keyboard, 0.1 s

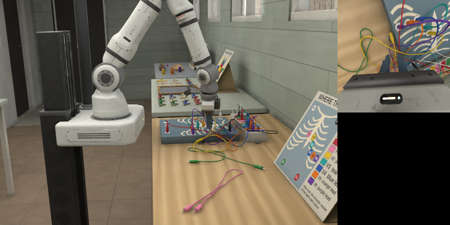R 159 418 1522, 6 97 25, 21 -26 94, 20. Base. Camera 1312, -1 23 97, 100 3 0

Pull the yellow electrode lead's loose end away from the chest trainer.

> d5 f9 w3 x5
